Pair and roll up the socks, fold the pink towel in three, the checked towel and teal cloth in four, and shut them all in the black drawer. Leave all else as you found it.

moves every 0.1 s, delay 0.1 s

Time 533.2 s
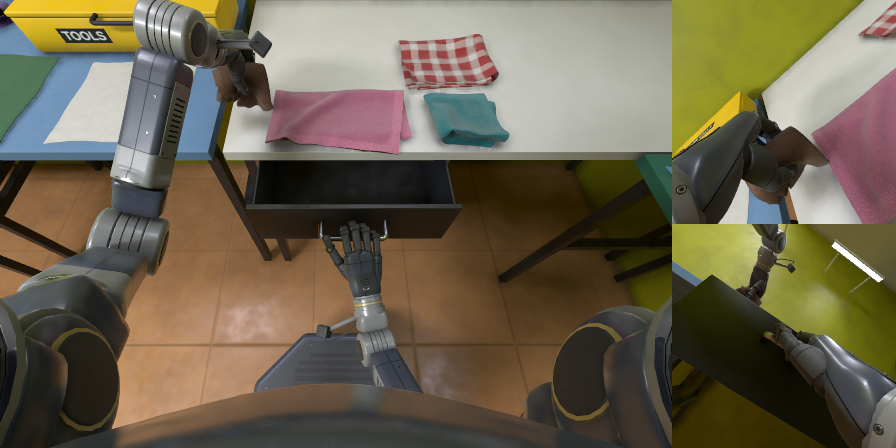C562 R506660322485535592493406534000t565595580i523580605m505584611r487578606l468569591e537620208 L455606388502598517490517402023t516473624i521435625m504435626r487440622l473439609e423606297 E500562

R500504473l501494498
R500504473e494491489
R500504473l501495497
R500504473
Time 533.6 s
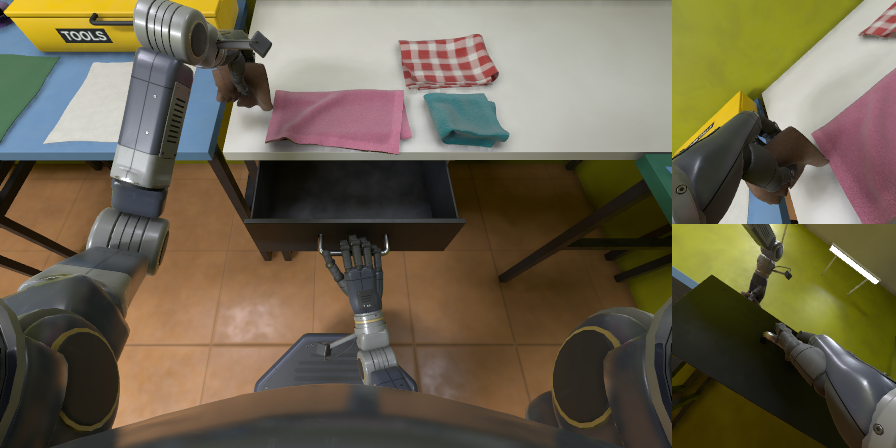C562 R506660315485535592493406534000t565595580i523580605m505584611r487578606l468569591e536618204 L455606388502598517490517402023t516473624i521435625m504435626r487440622l473439609e423606297 E500562

R500504474
R501503476
R501503478
R500503482
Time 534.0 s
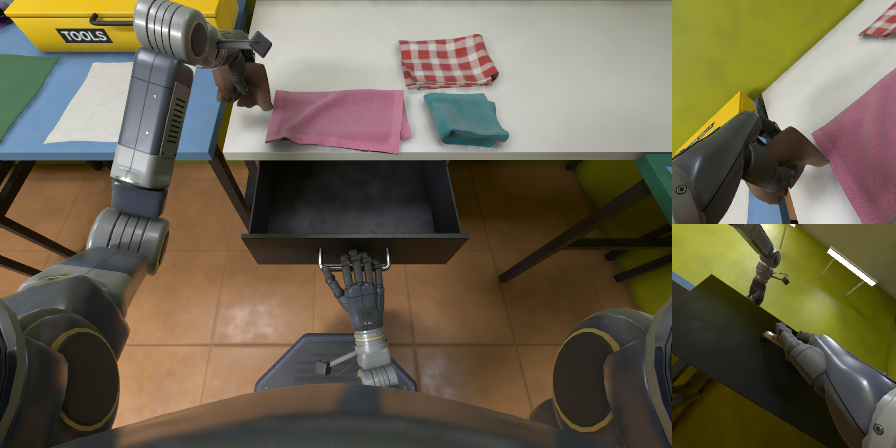C562 R506660306485535592493406535000t565595580i523580605m505584611r487578606l468569591e536614198 L455606388502598517490517402023t516473624i521435625m504435626r487440622l473439609e423606297 E500562

R500503486
hold
R501503492
Rl500494499
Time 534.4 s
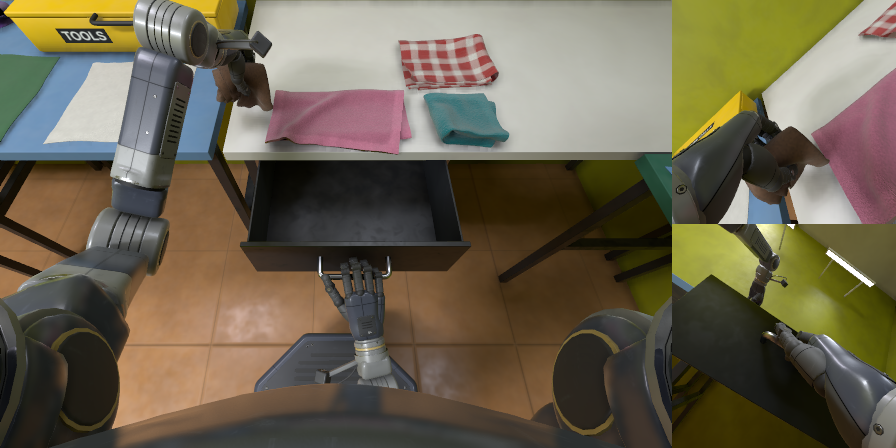C562 R506660303485535592493406534000t565595580i523580605m505584611r487578606l468569590e536613197 L455606388502598517490517402023t516473624i521435625m504435626r487440622l473439609e423606297 E500562

hold
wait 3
R501504489l501495498
R501504485
R501503483
